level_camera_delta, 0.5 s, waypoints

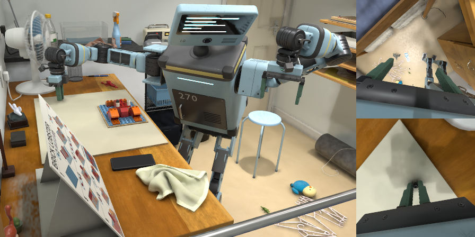R -542 619 1513, 0 100 1, 7 -1 100, 15. L 378 418 1107, 0 100 0, -91 0 41, 110. Base. Camera 645, 2 42 91, 100 -5 0

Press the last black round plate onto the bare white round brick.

R568438469500501500485 L500500500 B500500500
